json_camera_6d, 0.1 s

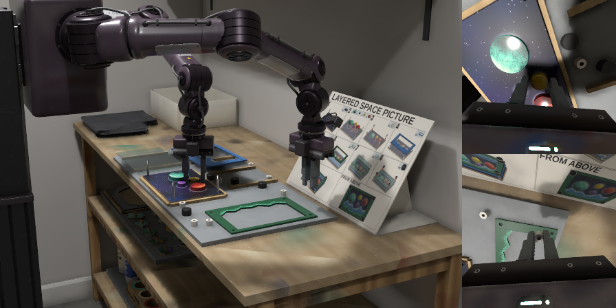R 201 70 1594, 1 96 29, 67 21 -71, 14. L -104 68 1782, 0 96 29, 100 2 -4, 37. Base. Camera 609, 0 -96 -28
{"right": {"position": [0.201, 0.070, 1.594], "rotation": [0.742, -0.198, 0.641, 0.671, 0.210, -0.711], "gripper": 0.014}, "left": {"position": [-0.104, 0.068, 1.782], "rotation": [0.044, -0.288, 0.957, 0.999, 0.017, -0.041], "gripper": 0.037}, "base": [0.000, 0.000, 0.000]}

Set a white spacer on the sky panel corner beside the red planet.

{"right": {"position": [0.167, 0.047, 1.601], "rotation": [0.753, -0.182, 0.632, 0.658, 0.214, -0.722], "gripper": 0.000}, "left": {"position": [-0.104, 0.068, 1.782], "rotation": [0.044, -0.287, 0.957, 0.999, 0.017, -0.041], "gripper": 0.044}, "base": [0.000, 0.000, 0.000]}
